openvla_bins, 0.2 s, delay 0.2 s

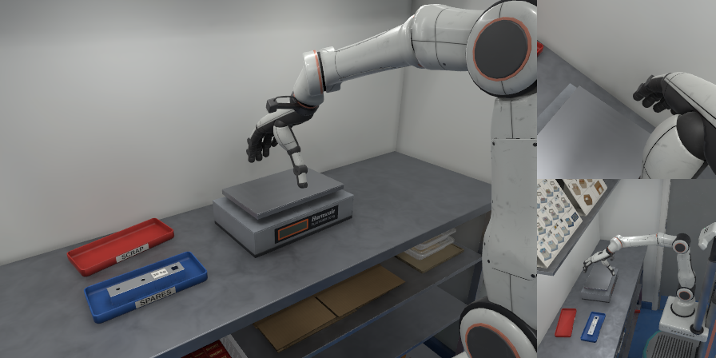R 19 -18 988, 2 91 40, -56 -32 76, 136, tips 21 -36 163, 30 168 164, 6 170 165, -18 170 159, -40 163 134. Base. Camera 531, -3 -92 -40

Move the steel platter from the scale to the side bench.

129 141 134 128 128 128 255 128 128 128 128 128 128 128 128 128 128 128 128 128 128 128 128 128 128
